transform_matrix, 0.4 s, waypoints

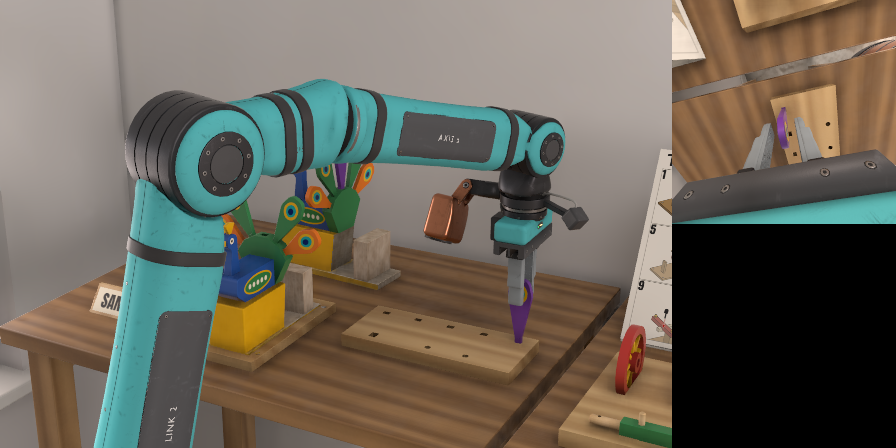R 652 -346 101, 0 0 -100, -98 18 0, 30. Base. Camera -848 -605 745, 89 32 -34, 34 -94 -1
matrix: -0.183 -0.983 0.000 0.652 -0.983 0.183 -0.003 -0.346 0.003 -0.001 -1.000 0.101; gripper: 0.030
base: 0.000 0.000 0.000

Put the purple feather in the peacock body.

matrix: -0.183 -0.983 0.000 0.652 -0.983 0.183 -0.002 -0.346 0.002 0.000 -1.000 0.101; gripper: 0.000
